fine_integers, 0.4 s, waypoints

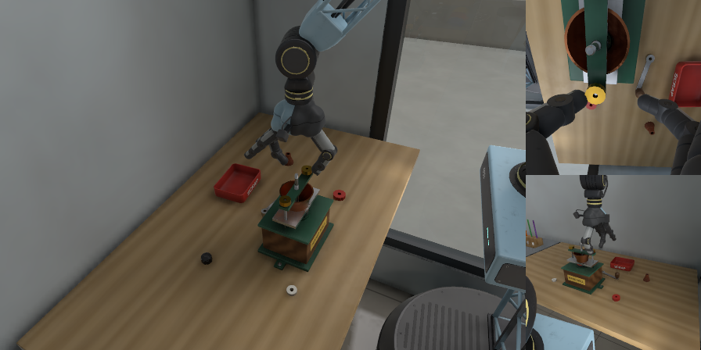R 587 59 195, -1 0 -100, 99 -13 -1, 64, tips 0 -45 169, 30 124 158, 0 42 171, -30 125 157. Camera 366 763 767, 32 -70 -63, -93 -37 -6
58744,5932,19523,-23578,-20730,86,6382,0,-4541,16925,3034,12357,15806,0,4171,17052,-3034,12479,15696

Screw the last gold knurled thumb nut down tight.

60944,8408,19565,-23614,-20754,54,5058,0,-4353,16849,3034,12471,15687,0,4140,17025,-3034,12466,15713
